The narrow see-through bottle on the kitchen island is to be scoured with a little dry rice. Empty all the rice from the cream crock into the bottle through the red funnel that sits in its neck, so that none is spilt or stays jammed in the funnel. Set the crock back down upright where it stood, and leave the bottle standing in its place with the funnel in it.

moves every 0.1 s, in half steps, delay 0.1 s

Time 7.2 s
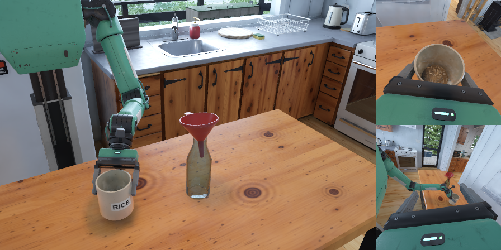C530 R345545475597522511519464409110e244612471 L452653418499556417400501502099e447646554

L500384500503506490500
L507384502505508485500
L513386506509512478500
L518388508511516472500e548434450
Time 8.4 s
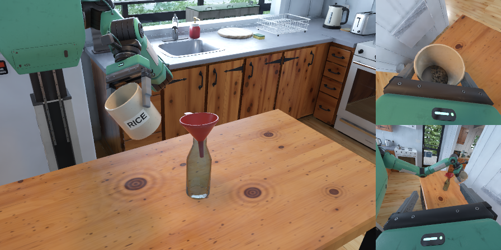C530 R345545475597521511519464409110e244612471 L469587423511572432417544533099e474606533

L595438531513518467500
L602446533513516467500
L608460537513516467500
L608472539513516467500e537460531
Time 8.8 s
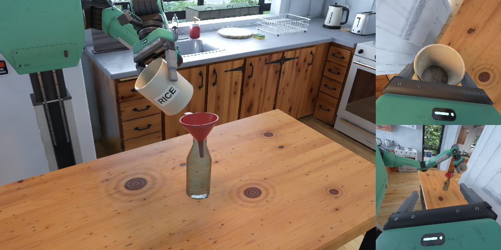C530 R345545475597521511519464409110e244612471 L489574428519576437434557549099e484591535

L609488541513516467500e532476535
L607504541512516468500
L600528544511514472500
L586548543509512478500
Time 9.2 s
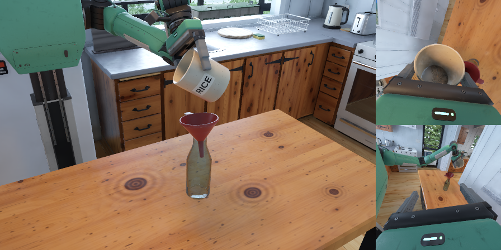C530 R345545475597522511519464409110e244612471 L512572436529576442455564561099e492585543

L556566537507508485500
L528570530505504490500
L503556520
L493534511
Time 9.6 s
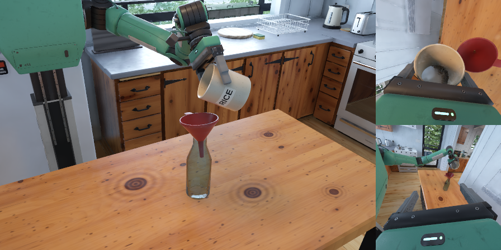C530 R345545475597522511519464409110e244612471 L525585443535575444466565568099e497590554

L492514507
hold
hold
L499496503499502498500
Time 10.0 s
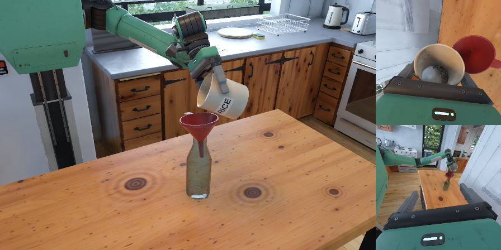C530 R345545475597522511519464409110e244612471 L524590444535575444467565568099e497593557

hold
hold
hold
hold
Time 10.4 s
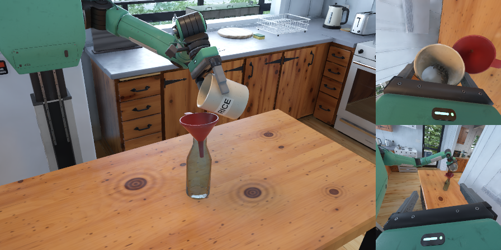C530 R345545475597522511519464409110e244612471 L524590444535575444468566568099e497593557

L497494503
hold
L497494503
Le494504489
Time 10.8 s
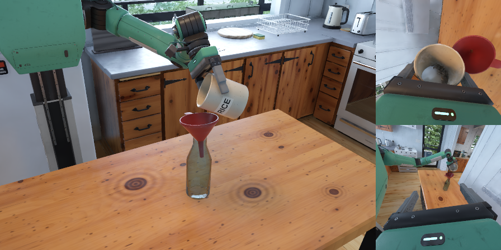C530 R345545475597522511519464409110e244612471 L524590444535575444468566568099e497593557

hold
hold
L505498507500502496500
L510502511501506491500
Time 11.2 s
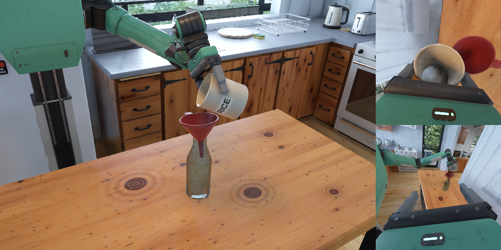C530 R345545475597522511519464409110e244612471 L524590444535575444468566568099e496594556

L520508518499510485500
L523512521499514481500
L520512520501518478500
L513508512500518477500
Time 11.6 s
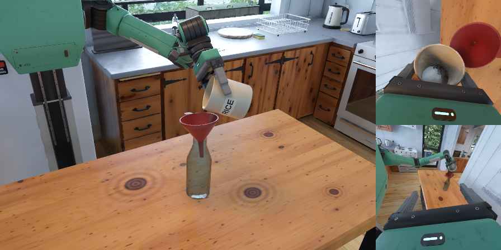C530 R345545475597522511519464409110e244612471 L528593447538571441481568571099e498595562

L501508504497518475500
L492504496497518475500
L487500494497516474500
L485498495497516474500
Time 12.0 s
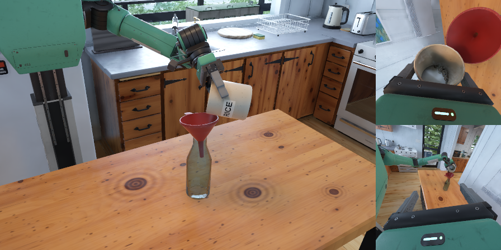C530 R345545475597522511519464409110e244612471 L529595447542564436503570571099e500597567

L486496497495514474500
L489494500493512475500
L488492502494510477500
L491492505498508482500
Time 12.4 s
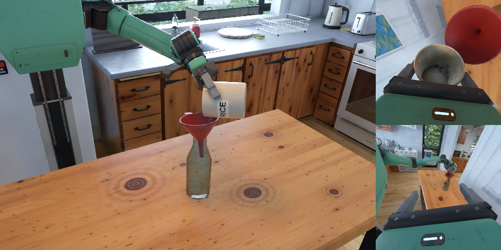C530 R345545475597522511519464409110e244612471 L526595446546554429522570568099e501599571

L500496523516502486500
L506498534526498488500
L496492489488502502500
L482492445453508511500
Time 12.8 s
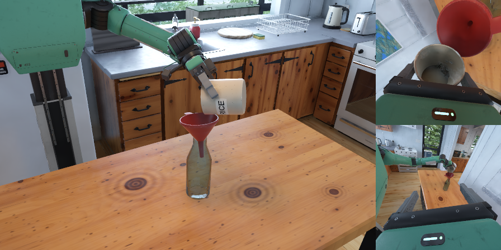C530 R345545475597522511519464409110e244612471 L527594449550556434529561573099e502596573

L493500486486502503500
L511500547534494489500
L502490518509498497500e500496496
L484490463463506509500e481540490
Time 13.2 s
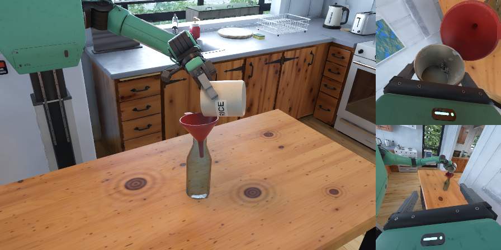C530 R345545475597522511519464409110e244612471 L527594448549554432529563572099e502597573

L491500488488502502500
L512500545534494489500
L504492518509498497500
L486492462463506509500
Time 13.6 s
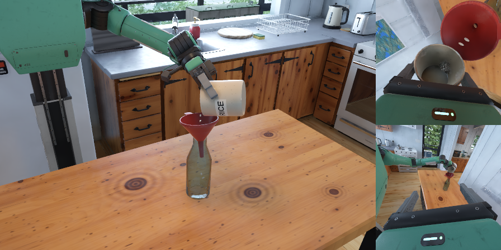C530 R345545475597522511519464409110e244612471 L526594448549554432529563572099e501598573

L494500489490502502500
L510500545536494489500
L502492516509498497500
L485492461463506509500
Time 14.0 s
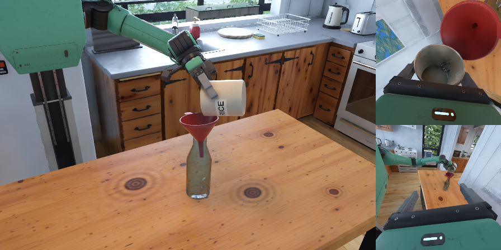C530 R345545475597522511519464409110e244612471 L526594447549553430529565570099e501598573

L494500489488502502500
L511500547534494489500
L502492518509498497500
L485492461465506509500
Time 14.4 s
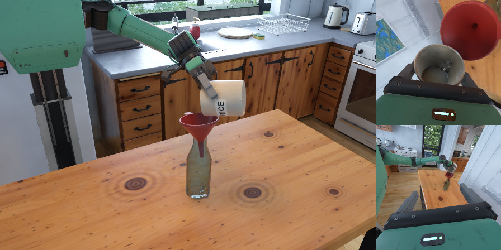C530 R345545475597522511519464409110e244612471 L526594449549554432529563572099e502597574

L493500488490502502500
L510500545534494489500
L502490518509498497500
L485492461463506509500
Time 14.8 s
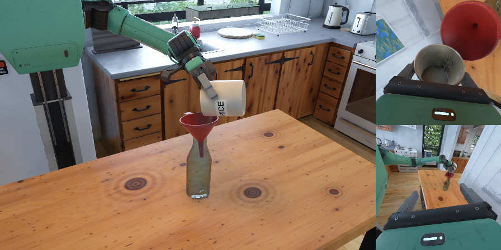C530 R345545475597522511519464409110e244612471 L526594448549554432529563572099e502597574

L493500488488502502500
L510502545534494489500
L504490518509498497500
L485492461465506509500
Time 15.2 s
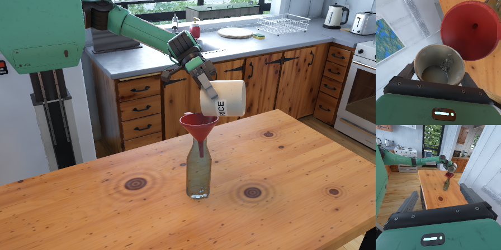C530 R345545475597522511519464409110e244612471 L526594448549554432529564572099e502597574

L494500489490502502500e491520493
L510500545534494489500e509474497
L502492516509498497500e503490497
L484490457461506510500
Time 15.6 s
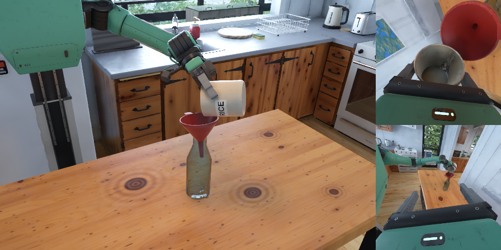C530 R345545475597522511519464409110e244612471 L526594448549554432529563572099e502597573

L486498469470504507500
L504498516509498497500
L505494530521498492500
hold
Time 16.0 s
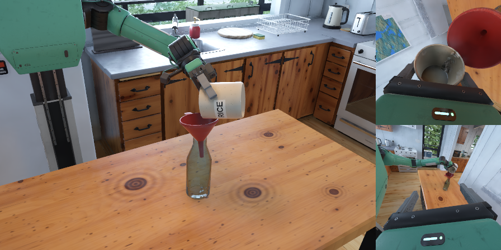C530 R345545475597522511519464409110e244612471 L525594445547549426528571565099e501600573

L498498505
hold
hold
hold
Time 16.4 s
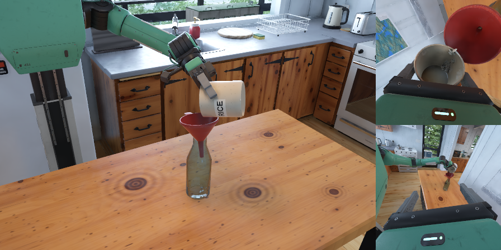C530 R345545475597522511519464409110e244612471 L525594446547550427529569566099e501598574

hold
L499496503
hold
hold
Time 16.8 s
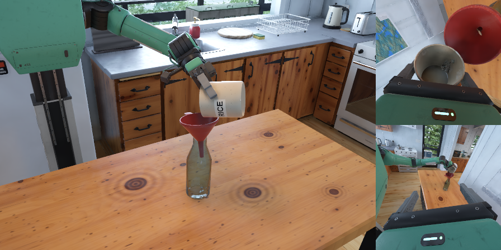C530 R345545475597522511519464409110e244612471 L525594445547550427529570566099e501598574

hold
hold
hold
hold
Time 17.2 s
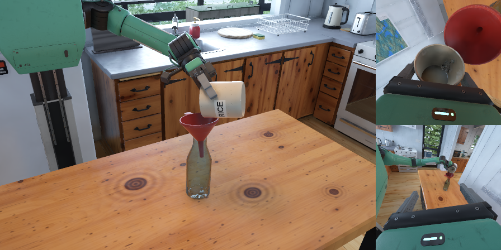C530 R345545475597522511519464409110e244612471 L525595445547550427529570566099e501598573

hold
hold
hold
L503496526517498494500
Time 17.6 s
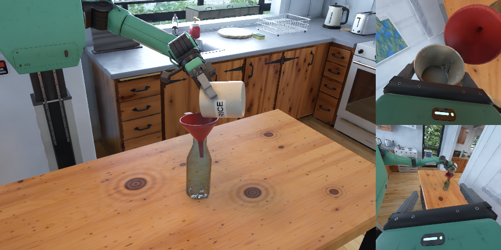C530 R345545475597522511519464409110e244612471 L525594445547550427529570566099e501598573

L508496538526496490500
L495490493489502500500
L482492447453508511500
L493498486486502503500
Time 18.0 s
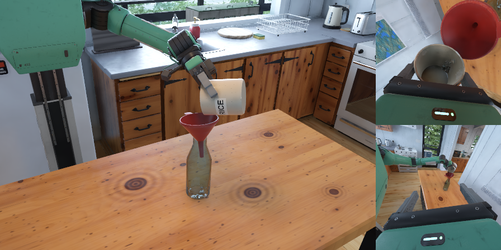C530 R345545475597522511519464409110e244612471 L525594446547549427530570566099e502597574

L510500545534494489500
L502490518509498497500
L484492463465506509500
L494500489490502502500
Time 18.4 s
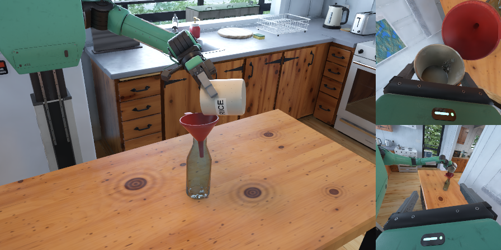C530 R345545475597522511519464409110e244612471 L525594446547549427529570565099e502596574

L512500545534494489500
L504492516509498497500
L484492461463506509500
L492500490490502502500
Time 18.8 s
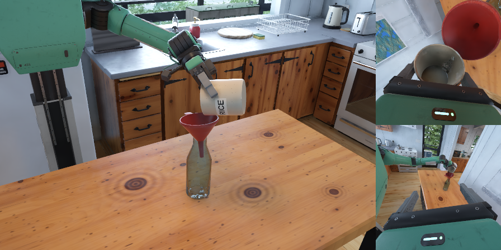C530 R345545475597522511519464409110e244612471 L526594447548552430529566569099e502596574

L511500547534494489500
L504490518509498497500
L485492461463506509500
L494500489490502502500
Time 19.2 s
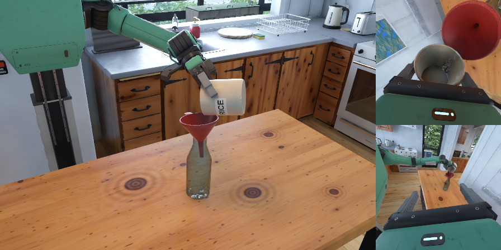C530 R345545475597522511519464409110e244612471 L525594446547549427529570565099e502596574

L510502545536494489500
L502492518509498497500e500494496
L484492461463506509500
L494500489490502502500
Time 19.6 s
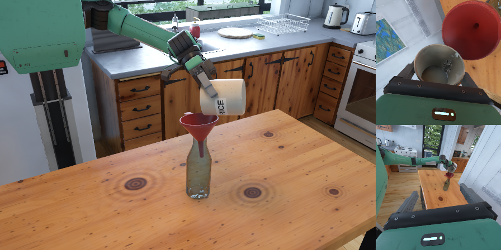C530 R345545475597522511519464409110e244612471 L525594446547549427529570566099e502596574

L512498545534494489500
L504492518509498497500
L484492461463506509500
L494500489490502502500
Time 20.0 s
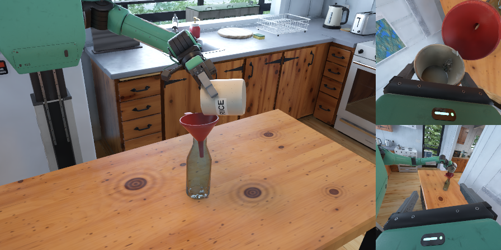C530 R345545475597522511519464409110e244612471 L525594446547549427529570566099e502596574

L510500545536496489500
L502492518509498497500
L484492461463506509500
L494500489490502502500
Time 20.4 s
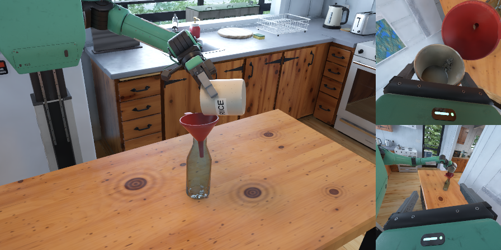C530 R345545475597522511519464409110e244612471 L525594446547549427529570566099e502596574

L510500545534494489500
L502492516509498497500
L484492461463506509500
L494500489490502502500
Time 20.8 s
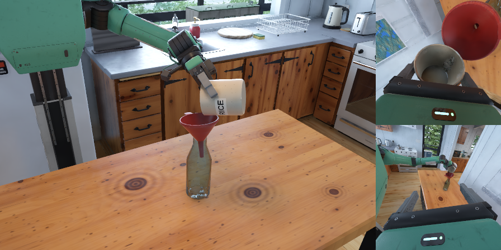C530 R345545475597522511519464409110e244612471 L525594446547550427529570566099e503595574

L510500545536496489500
L504492516509498497500
L485492461463506509500
L492500490488502502500
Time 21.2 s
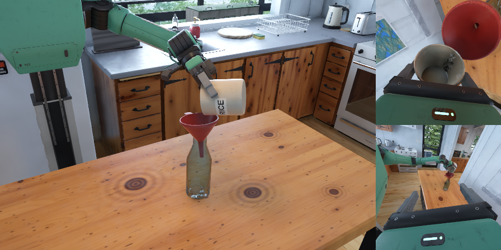C530 R345545475597522511519464409110e244612471 L525594445547550427529570566099e503595574

L511500547534496488500
L502492518509498495500
L485492461465506509500
L491500488491502503500
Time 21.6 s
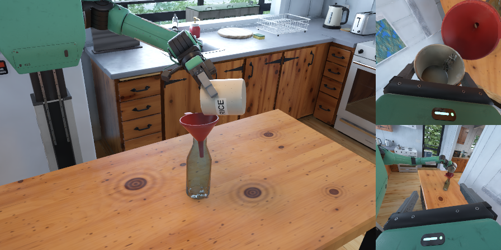C530 R345545475597522511519464409110e244612471 L525594446547549427529570565099e503595575

L510500545534494489500
L502492516509498495500e500496496
L485492461465506509500
L494500489490502502500
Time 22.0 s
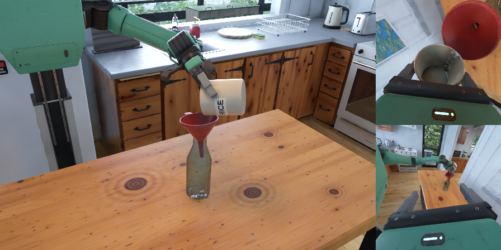C530 R345545475597522511519464409110e244612471 L525594446547549427530570565099e503595575

L510500545534494489500
L502492518509498497500
L485492461463506509500
L494500489488502502500
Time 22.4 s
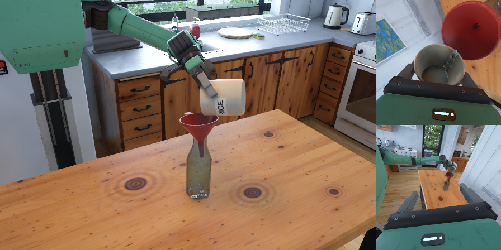C530 R345545475597522511519464409110e244612471 L526594447549552430530566569099e503595574

L510500545534496488500
L502492516509500495500
L484492461465506509500
L494500489491502503500
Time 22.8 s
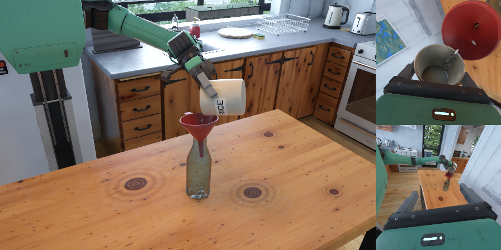C530 R345545475597522511519464409110e244612471 L525594445547549426530570565099e503595575

L512500545536494489500
L502492518509498495500
L484492461463506509500
L492498490488502502500
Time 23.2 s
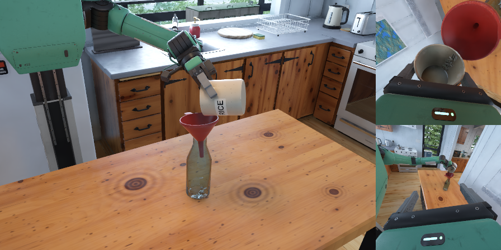C530 R345545475597522511519464409110e244612471 L525594446547549426530570565099e503594575

L510500545534494489500
L504492516509498495500
L485492461465506509500
L492500490490502502500
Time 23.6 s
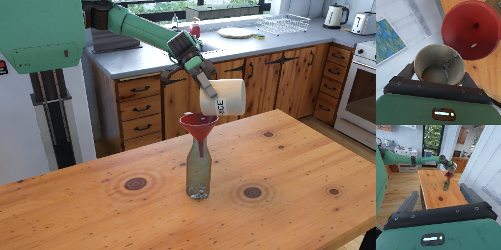C530 R345545475597522511519464409110e244612471 L525594445547548426530570565099e503594575

L510500545534494489500
L502492518509500497500
L484492457461508510500
L488498468470504507500
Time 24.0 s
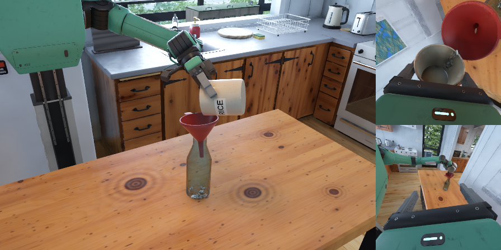C530 R345545475597522511519464409110e244612471 L526594447549551429531566569099e503594575

L501498515509498497500
L507494530521496492500
L500496517
hold
